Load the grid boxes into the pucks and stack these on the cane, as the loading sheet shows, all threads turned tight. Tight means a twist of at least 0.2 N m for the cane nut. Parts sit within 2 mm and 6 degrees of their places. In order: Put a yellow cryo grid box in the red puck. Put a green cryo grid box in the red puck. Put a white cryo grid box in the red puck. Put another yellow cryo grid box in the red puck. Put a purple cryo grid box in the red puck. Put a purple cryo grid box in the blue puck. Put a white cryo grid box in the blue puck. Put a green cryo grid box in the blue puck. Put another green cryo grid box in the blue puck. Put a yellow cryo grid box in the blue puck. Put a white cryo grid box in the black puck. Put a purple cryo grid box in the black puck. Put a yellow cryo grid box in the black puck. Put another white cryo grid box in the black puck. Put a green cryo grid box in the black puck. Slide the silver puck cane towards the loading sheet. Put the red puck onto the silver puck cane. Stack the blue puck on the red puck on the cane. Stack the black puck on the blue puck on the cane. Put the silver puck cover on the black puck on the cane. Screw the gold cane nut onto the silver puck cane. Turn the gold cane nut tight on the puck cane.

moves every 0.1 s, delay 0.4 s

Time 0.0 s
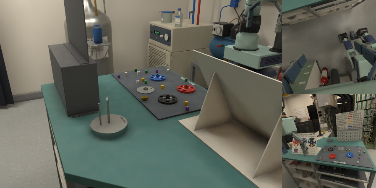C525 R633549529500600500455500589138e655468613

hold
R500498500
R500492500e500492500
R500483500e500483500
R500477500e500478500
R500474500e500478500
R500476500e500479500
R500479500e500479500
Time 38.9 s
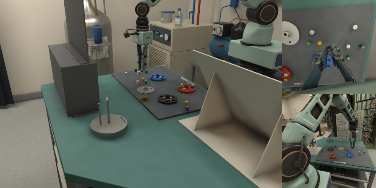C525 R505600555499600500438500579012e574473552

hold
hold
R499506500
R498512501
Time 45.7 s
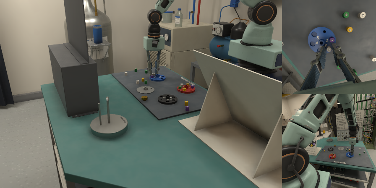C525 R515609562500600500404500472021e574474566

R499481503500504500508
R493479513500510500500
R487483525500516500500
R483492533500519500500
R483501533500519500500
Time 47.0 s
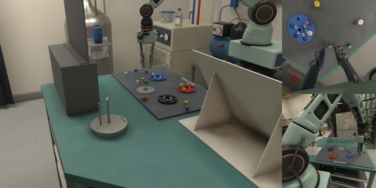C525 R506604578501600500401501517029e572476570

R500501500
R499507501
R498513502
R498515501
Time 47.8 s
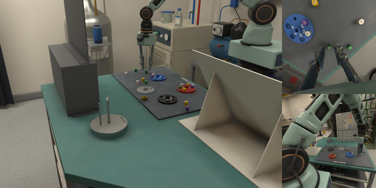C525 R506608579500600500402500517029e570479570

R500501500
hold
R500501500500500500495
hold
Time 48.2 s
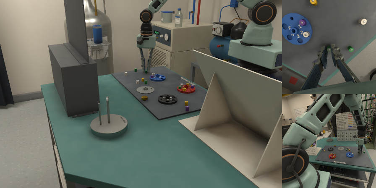C525 R506610578500600500402500517013e570480571

hold
R500491500500502500500
R502482499500504500500
R508476493500510500500
R515478486500516500500
R521486479500519500500
R526494476500519499500
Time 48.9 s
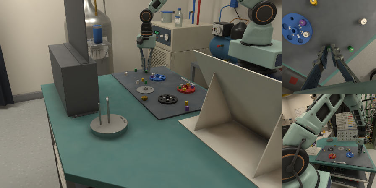C525 R506609578500600500402500518013e570479570

R526501477500519499500
R522504480500519500500
R515506486499519500500
R509507493499518499500
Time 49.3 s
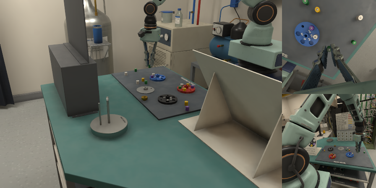C525 R513600572499600500409499542013e578469563

R503504497500511499500
R501501499
hold
hold
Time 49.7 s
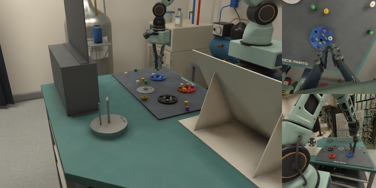C525 R521602565499600500423499563013e581466558

R499507500
R499512500
R499513500
R499510500
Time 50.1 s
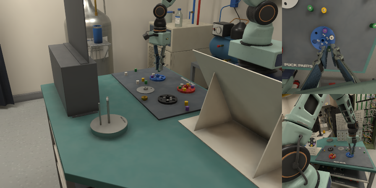C525 R522603564500600500429500570013e580467557

R500508500
R500506500500500501510
R500503500500500500508
R500501500500500500500
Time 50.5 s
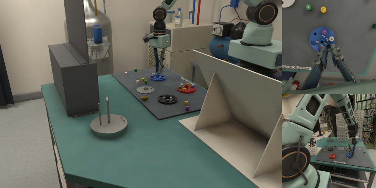C525 R522607564501600500429500570013e578469557

hold
hold
hold
R500490500500501500500
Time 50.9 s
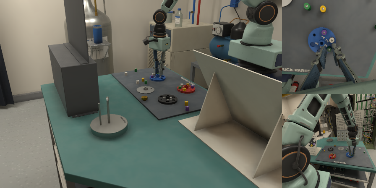C525 R522609564500600500429500570021e576470557

R497481502500503500508
R484479511500507500500
R469483522500512500500
R460490529500515500500
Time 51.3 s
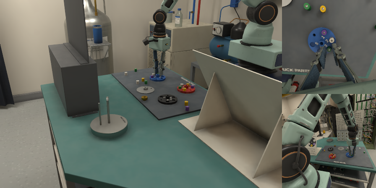C525 R522609564500600500429500571021e577470557

R458497530500515500500
R456501530500515500500
R460504528500514500500
R469507523500515501500
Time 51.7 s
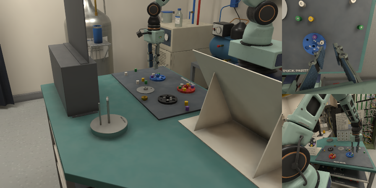C525 R510601572500600500441500581029e575472559

R480510514500514502500
R490507506501509501500
hold
R500500500500500501500
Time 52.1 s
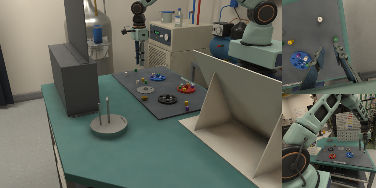C525 R495602583501600500458501591029e567482563

hold
hold
R498507501
R497514503
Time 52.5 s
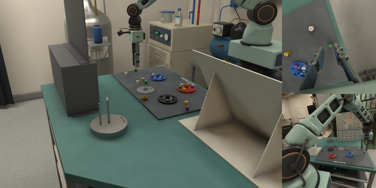C525 R491604585501600500468500595029e563488564

R498516503
R500513501500500500478
R500507500
R500503500
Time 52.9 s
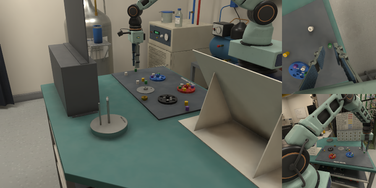C525 R491607586500600500468500595029e562490565

R500501500
hold
hold
hold
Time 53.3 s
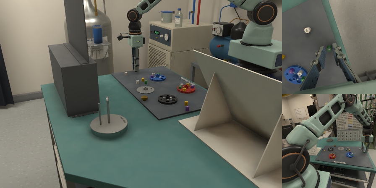C525 R491611586500600500468500595013e561492566

hold
R500491500500501500500
R502481498500503500500
R513475490500507500500
R526477480500511500500
R535485473500513500500
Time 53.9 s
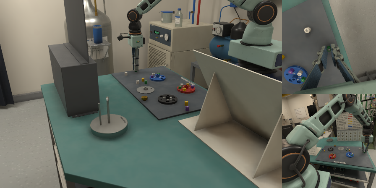C525 R491611586500600500468500595012e561492565

R540494471500514499500
R542500469500514499500e521475476
R542501469500514499500e521478476
R541501469499514499500e521481479
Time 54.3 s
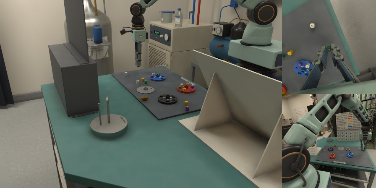C525 R496602582499600500478500598012e567482562

R537503472499514499500e519485482
R529506478500514499500e513491486
R518508486500513499500e506497490
R508506493
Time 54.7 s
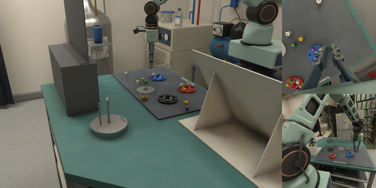C525 R514600568499600500499500600012e577470552

hold
R500500500500500500500
hold
R500501500
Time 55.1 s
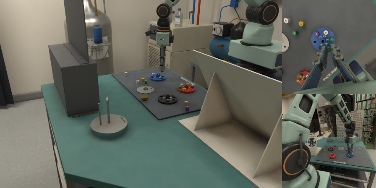C525 R527602559500600500519500598012e583466545

R500506501
R500511501
R500512500
R500511500
R500508500
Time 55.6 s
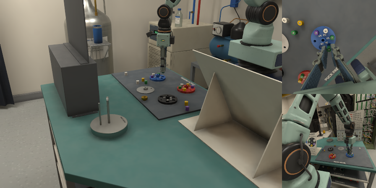C525 R527603559500600500521500598012e583466545

R500506501500500500510
R500503500500500500508
R500501500
hold
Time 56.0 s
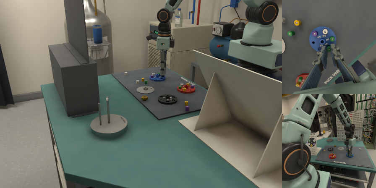C525 R527608559500600500521500598012e580469545

hold
hold
R500492500
R498483499500502500508
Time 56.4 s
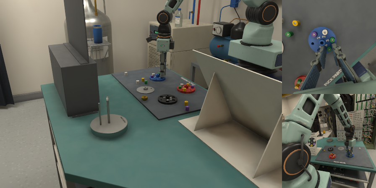C525 R527609559500600500521500598021e579469545

R487479494500508500500
R475481488500514500500
R465489484500516500500
R461496483500517500500
R461502483500517500500
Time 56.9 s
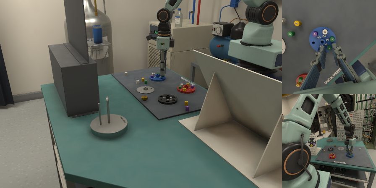C525 R526605559500600500524500597026e582467544

R464505484500517501500
R473507489500517501500
R485508493500515501500
R494505497500509501500
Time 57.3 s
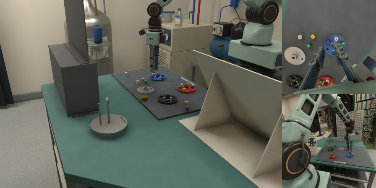C525 R513600553500600500544500590029e578472539

R498502499
hold
hold
R499507501
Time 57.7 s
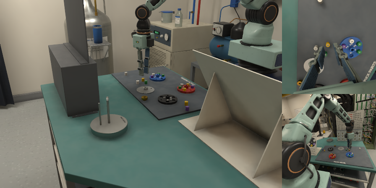C525 R502604547501600501566499575029e571481534

R499514502
R500515502
R500512501500500500479
R500508500
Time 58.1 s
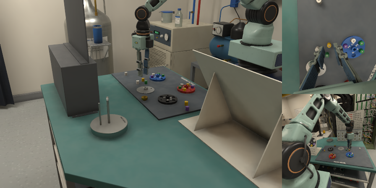C525 R501604547500600500566500575029e571482534

hold
hold
R500500500
hold
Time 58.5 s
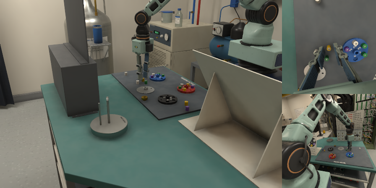C525 R501610548500600500566500575029e569484535

R500500500500500500495
hold
hold
R501490500500502500500
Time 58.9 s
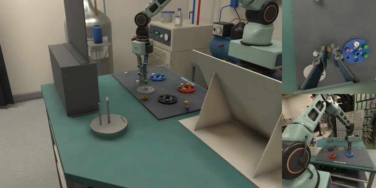C525 R501611548500600500566500575013e568485535

R504480500500505500500
R518475503500511500500
R534478506500517500500
R545487507499519500500
R547498506500519499500
R538506505500520499500
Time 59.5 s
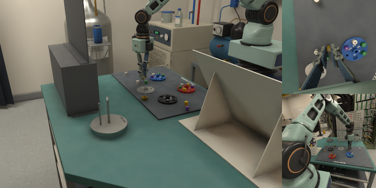C525 R503605548500600500570500571013e573479534

R523509503500518499500
R511507503500511499500
hold
hold
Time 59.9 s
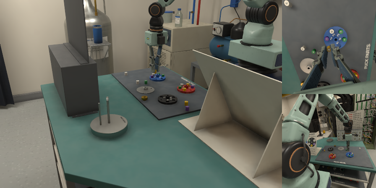C525 R521601551499600500587501548013e583469533

hold
R500506500
R500512500
R500514501
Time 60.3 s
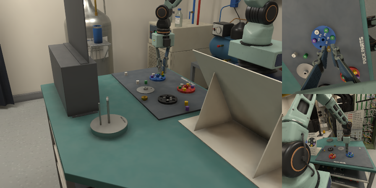C525 R526603552500600500593500536013e583469532

R500512501
R500508500
R500505500500500500510
R500503500500500500508
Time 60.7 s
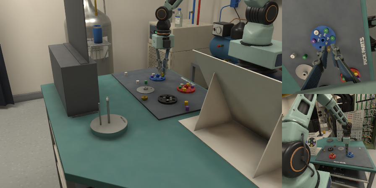C525 R526605552500600500593500536013e582470532

hold
hold
hold
hold
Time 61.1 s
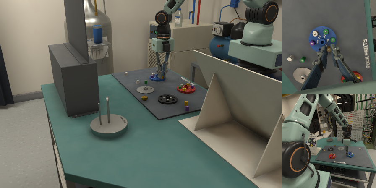C525 R526610552500600500593500536016e579473533

R500490500
R496480501500498500508e509492497
R481478507500494500500
R463482514500491500500
R452491520500489500500
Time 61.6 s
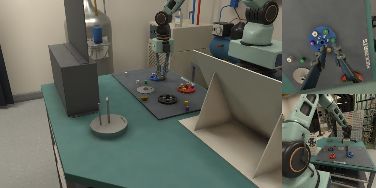C525 R526610552500600500593500536021e579473533

R450498520501489500500
R448500520501489500500
R448500520500489500500
R449501520500489501500
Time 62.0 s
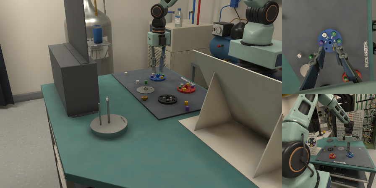C525 R515601556500600500589500545029e577474535

R452503519500489501500
R463507514500489501500
R476510509500489501500
R488507503500493502500
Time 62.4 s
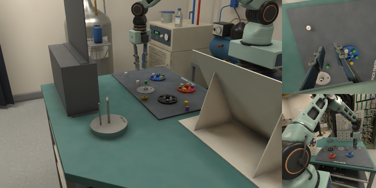C525 R492601565501600500580499559029e564489543

hold
hold
hold
R499507502
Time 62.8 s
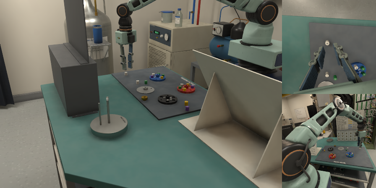C525 R479604570501600500570499572029e557501550

R499514503
R499516503
R499512501500500500479
R500507500
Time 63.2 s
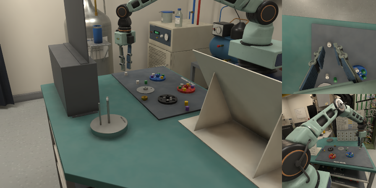C525 R478604570500600500570500572029e557500549

hold
R500501500
hold
hold
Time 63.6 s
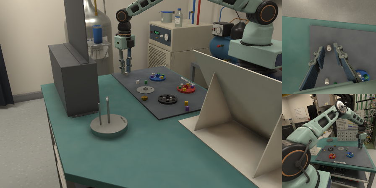C525 R478610571500600500570500572027e556504550

R500500500500500500495
hold
hold
R501490499500499500500
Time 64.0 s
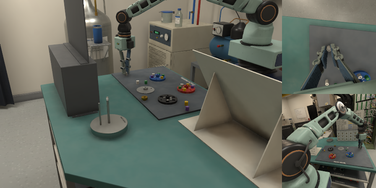C525 R478611571500600500570500572012e556504550

R502479496500498500500
R510475482500494500500
R519479467500491500500
R524487457500489499500
R527495452500489499500
R527500452500489499500
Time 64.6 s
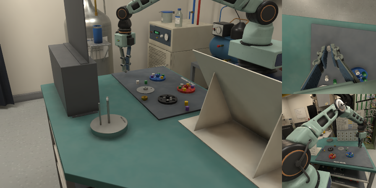C525 R480604568499600500566500575012e558498548

R527500451500489499500e519483473
R528500451500489499500e519485474
R527500452500489500500e519486477
R527500452500489500500
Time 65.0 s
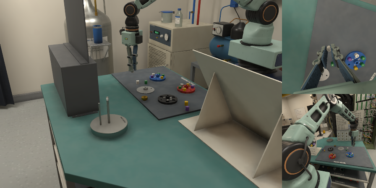C525 R491600548499600500553500585012e567486537

R527500451500489499500
R528500450500489499500
R527500451499489499500
R527501452499489499500
